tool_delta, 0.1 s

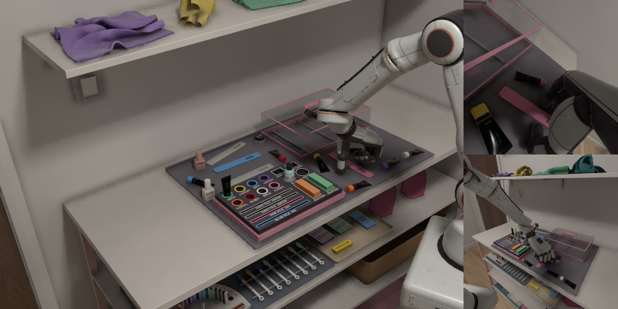R 347 926 1393, 0 100 0, 80 0 60, 23, tips 23 35 154, 24 97 155, 9 61 105, -14 57 94, -30 55 85. Base. Camera 931, -2 52 85, 100 5 0

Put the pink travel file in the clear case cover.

R500500503500500500501t500501501i500501502m500500500r500500500l500500500 B500500500
